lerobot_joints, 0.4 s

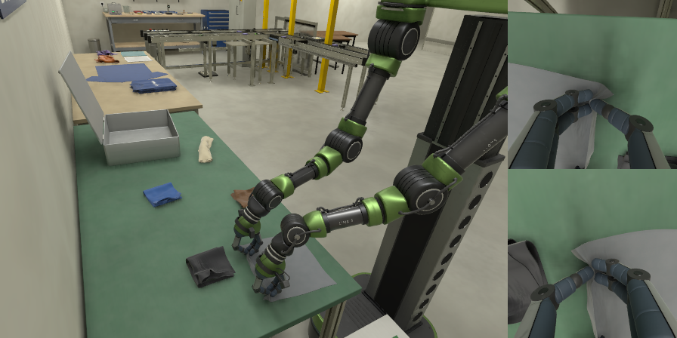R joints -7 17 64 -11 -44 -162, 617 -169 15, -4 0 -100, -100 9 4, 0, tips 0 -7 141, 12 7 144, -12 9 144. L joints -23 29 46 -19 -40 -150, 634 7 14, -4 0 -100, 100 -6 -4, 0, tips 0 6 141, 12 -8 143, -12 -7 143. Torso joints 738. Base. Camera 1002 522 817, -43 -75 -51, -88 47 4
{"right_j1.pos": -7.0, "right_j2.pos": 16.7, "right_j3.pos": 64.4, "right_j4.pos": -10.9, "right_j5.pos": -44.3, "right_j6.pos": -162.5, "right_grip.pos": 0, "right_thumb_x.pos": 0.0, "right_thumb_y.pos": -6.9, "right_thumb_z.pos": 140.8, "right_index_x.pos": 11.5, "right_index_y.pos": 7.5, "right_index_z.pos": 143.8, "right_middle_x.pos": -11.5, "right_middle_y.pos": 9.3, "right_middle_z.pos": 144.0, "left_j1.pos": -23.1, "left_j2.pos": 28.8, "left_j3.pos": 45.7, "left_j4.pos": -18.7, "left_j5.pos": -39.8, "left_j6.pos": -149.5, "left_grip.pos": 0, "left_thumb_x.pos": 0.0, "left_thumb_y.pos": 5.9, "left_thumb_z.pos": 140.7, "left_index_x.pos": 11.5, "left_index_y.pos": -7.7, "left_index_z.pos": 143.4, "left_middle_x.pos": -11.5, "left_middle_y.pos": -6.9, "left_middle_z.pos": 143.4, "t1.pos": 737.8, "forward.pos": 0.0, "left.pos": 0.0, "turn_left.pos": 0.0}

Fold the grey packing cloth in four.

{"right_j1.pos": -7.0, "right_j2.pos": 16.3, "right_j3.pos": 64.8, "right_j4.pos": -10.9, "right_j5.pos": -44.4, "right_j6.pos": -162.4, "right_grip.pos": 0, "right_thumb_x.pos": 0.0, "right_thumb_y.pos": 4.0, "right_thumb_z.pos": 135.8, "right_index_x.pos": 11.5, "right_index_y.pos": -2.5, "right_index_z.pos": 139.9, "right_middle_x.pos": -11.5, "right_middle_y.pos": -1.7, "right_middle_z.pos": 139.8, "left_j1.pos": -23.2, "left_j2.pos": 28.2, "left_j3.pos": 46.4, "left_j4.pos": -18.6, "left_j5.pos": -40.1, "left_j6.pos": -149.6, "left_grip.pos": 0, "left_thumb_x.pos": 0.0, "left_thumb_y.pos": -5.2, "left_thumb_z.pos": 136.0, "left_index_x.pos": 11.5, "left_index_y.pos": 2.6, "left_index_z.pos": 139.7, "left_middle_x.pos": -11.5, "left_middle_y.pos": 3.1, "left_middle_z.pos": 140.4, "t1.pos": 737.6, "forward.pos": 0.0, "left.pos": 0.0, "turn_left.pos": 0.0}
